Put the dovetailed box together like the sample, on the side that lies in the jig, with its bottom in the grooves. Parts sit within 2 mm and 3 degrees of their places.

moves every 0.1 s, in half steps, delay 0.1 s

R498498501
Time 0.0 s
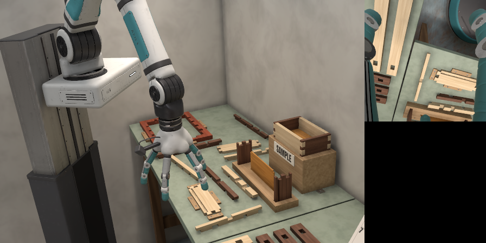C523 R483642489500600500532500595158t500410647i585472647m553573647r447573647l415472647e448493532

Ri502499499l498499499
Ri510497495l490497495
Ri519494489l481494489
Ri518494489l482494489
Ri516495489l484495489
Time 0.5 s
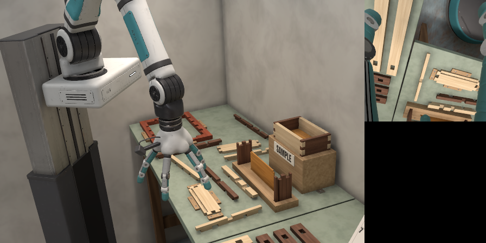C523 R483642489500600500532500595158t500410647i601467638m553573647r447573647l399467638e448493532

Ri512496491l488496491
hold
hold
R502498504
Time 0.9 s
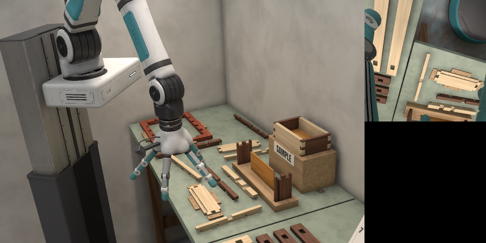C523 R483642489500600500532500595158t500410647i613463629m553573647r447573647l387463629e448493532

R521500513500494500500t500504500m498497500r502497500
R544502522500488500500t500507500m496494500r504494500
R570502531500484500500t500510500m494492500r506492500
R584502538500482500500t500510500m494492500r506492500
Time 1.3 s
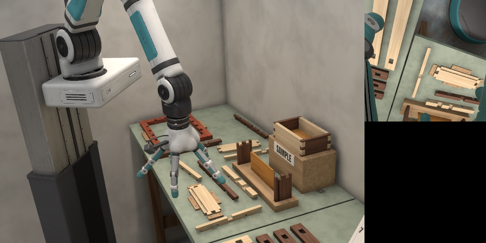C523 R493642493500600500524500597149t500417647i613463629m548567647r452567647l387463629e453495534

R591504544500480500500t500509500m494492500r506492500
R591502546499478498500t500507500m494492500r506492500
R591502544501478497500t500505500m494491500r506491500
R590502542501478497500t500505500m494491500r506491500
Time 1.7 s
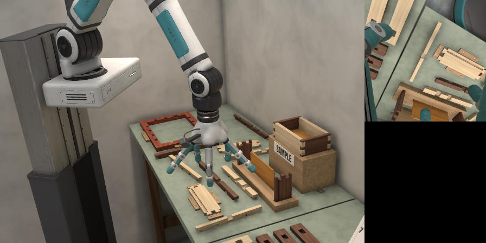C523 R513643503500600500509500600125t500428647i613463629m541557647r459557647l387463629e463499539

R590504542500478500500t500506500m494491500r506491500
R592502543500480500500t500507500m493491500r507491500
R592502543501480497500t500508500m493491500r507491500
R590502542501478497500t500508500m493491500r507491500
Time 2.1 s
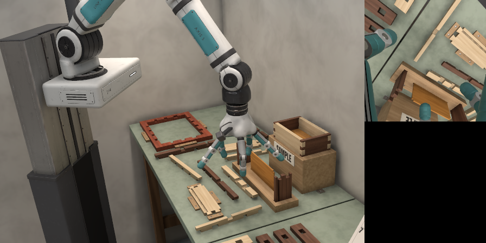C523 R533644512499600500493500600102t500436647i613463629m533546647r467546647l387463629e473505544

R590502542501478497500t500508500m493491500r507491500
R590502542500480500500t500508500m493491500r507491500
R586504539500480500500t500509500m493490500r507490500
R578504536501482497500t500510500m493490500r507490500
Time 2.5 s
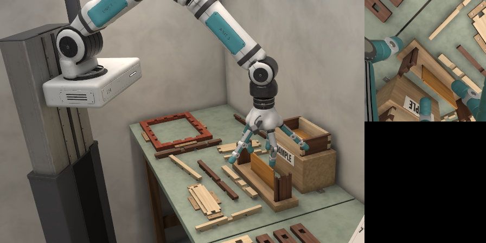C523 R553645521499600500477500597078t500446647i613463629m525535647r475535647l387463629e482514549

R560500529501486497500t500510500m493490500r507490500
R539498520499490498500t500511500m493490500r507490500
R518498507t500511499m496495499r504495499
Rt500511499m497495499r503495499
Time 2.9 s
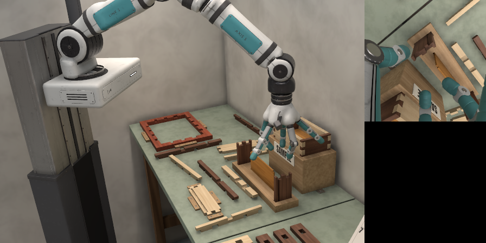C523 R563645526500600499469500595051t500460647i613463629m518524647r482524647l387463629e486520551

R497498499502500499500t500511500
Rm500499500r500499500
Rt500507497i499500501m495493497r505493497l501500501
Rt500501500i500500499m499500500r501500500l500500499
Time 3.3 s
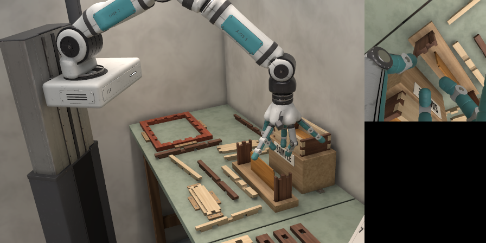C523 R563645526500600500469500595039t500471646i613463629m516521646r484521646l387463629e486520551

Rt500501500
R495498498t500508498i499501501m497496498r503496498l501501501
R494496496t500500501i502500498m501501501r499501501l498500498
Rt500500501i503499497m500499500r500499500l497499497
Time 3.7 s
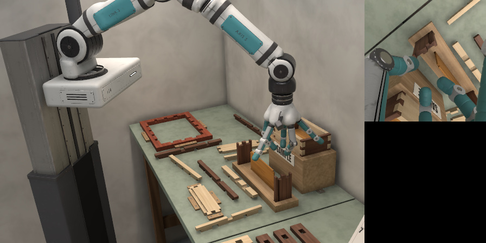C523 R563645526500600500469500595031t500476645i609465632m513519645r487519645l391465632e486520551

Rm502503502r498503502
hold
hold
R498502501i504499496m501501500r499501500l496499496
R498516501e503520501
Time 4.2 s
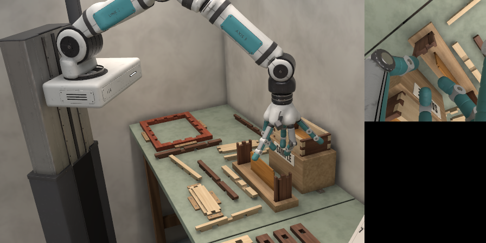C523 R563646526500600500469500595037t500473646i609464632m515521647r485521647l391464632e486520551

R497532499e502536499
R497546499e502548499
R497548499e504550498
R497542499e502546499
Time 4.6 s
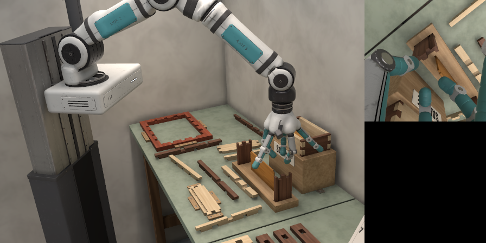C523 R563655526500600500469500595038t500473646i610465632m516522647r484522647l390465632e487529551

R497538499e500542500
R497534499e500542500
R497524499e498536501
R497508499
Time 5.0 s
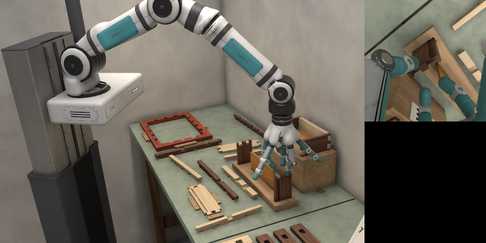C523 R563663526500600500469500595038t500473646i610465632m516522647r484522647l390465632e486537551

hold
hold
hold
hold
R497514499t500502500i503499497m499498500r501498500l497499497
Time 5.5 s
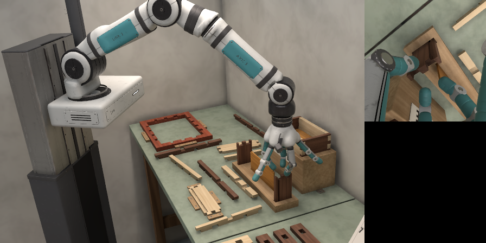C523 R563663526500600500469500595038t500473646i610465632m516522647r484522647l390465632e486537551

R499530498t500506500m497495500r503495500
R500538500t500509500m495493500r505493500
R500538500t500510500m493491500r507491500
R499532498t500510500m493491500r507491500
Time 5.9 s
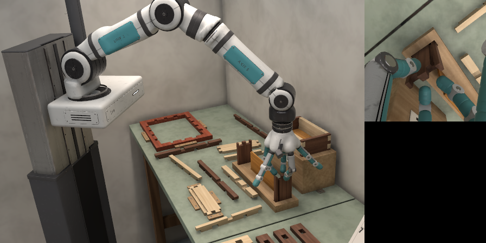C523 R563669526500600500469500595025t500480647i610465632m513517647r487517647l390465632e488542550

R499526498t500504498m497497498r503497498
R497514499t500501500m499499499r501499499
Rt500504498m498497498r502497498
Rt500509496i501500499m495493497r504493497l499500499
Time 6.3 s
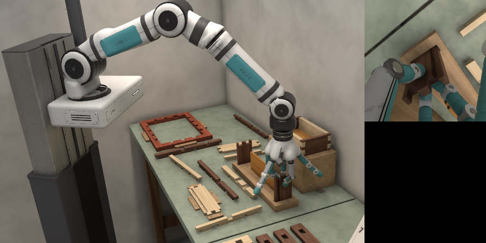C523 R563674526500600500469500595013t500485646i610465632m508512646r492512646l390465632e490545550

Rt500514493i497501502m493489494r507489494l503501502
Rt500513492i495501504m493489493r507489493l505502504
Ri495501504l505501504
Ri497501502l503501502
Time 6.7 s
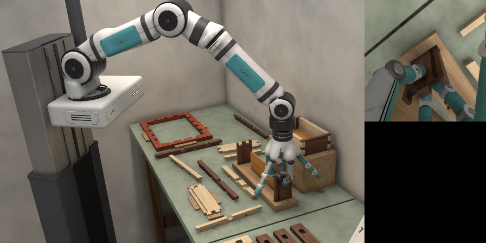C523 R563674526500600500469500595009t500488646i603466637m507510646r493510646l397467638e489545550

Ri498501502l502500501
hold
R497496499i497501502
R497488499
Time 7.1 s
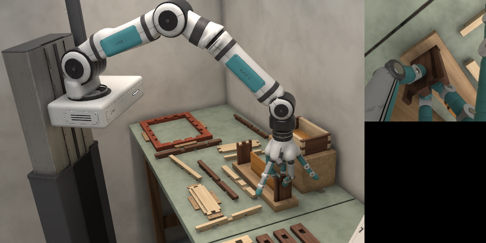C523 R563674526500600500469500595008t500487646i601467639m507510646r493510646l403468642e489544550

R497478499
R500466500i498501501
R498458501
R497460499t500512493i498501501l496499498
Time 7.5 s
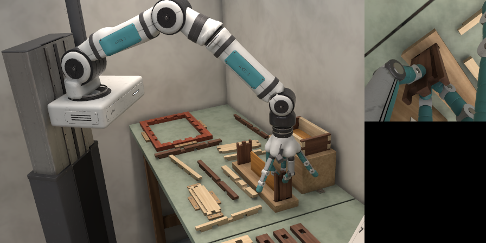C523 R564669526500600500469500595008t500487646i597469641m507510646r493510646l404469643e488540550

R497468499i497501502
R497480499
hold
Rl501500500
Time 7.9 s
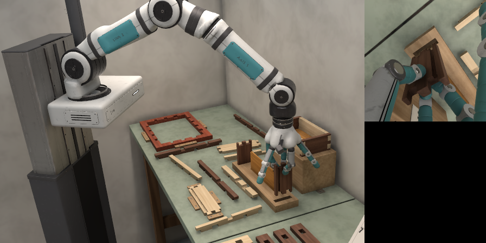C523 R563663526500600500469500595008t500487646i595470643m507510646r493510646l401468640e487538551

hold
R494498501l503501502
R472498510l504502503
R444498522
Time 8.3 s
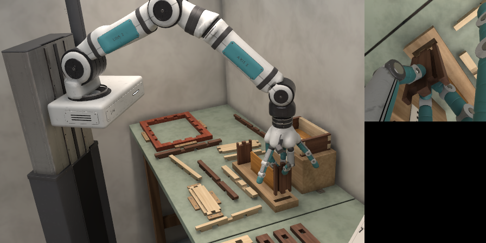C523 R561664527500600500469500595008t500487646i594470643m507510646r493510646l403469642e486536551

R421498534l501500501
R404498541
R397498544m494489493l497499498
R398498546l496499497
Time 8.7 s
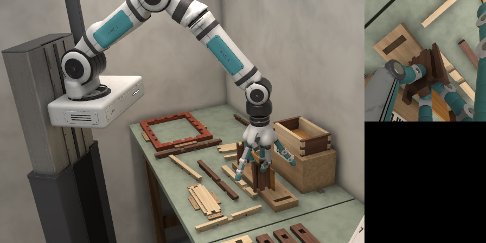C523 R542664535501600500469500595008t500487646i594470643m507510646r493510646l404469642e478523555

R400500545
R400500545
R399498548
R399498548
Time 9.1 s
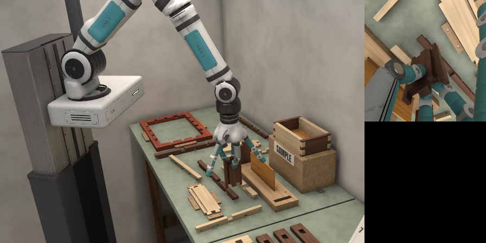C523 R521664545501600500469500595008t500487646i594470643m507510646r493510646l405469643e470513559

R399500550
R403502552
R412510553501498502500
R423520548
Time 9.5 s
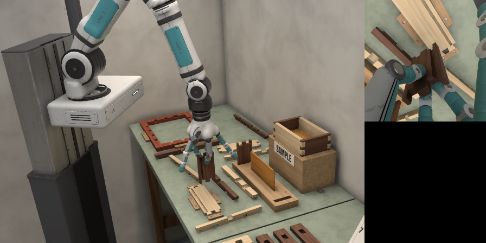C523 R500665557500600500469500595008t500487646i594470643m507510646r493510646l405469643e464507564

R452530529
R479532511500500500500
R494522501
hold
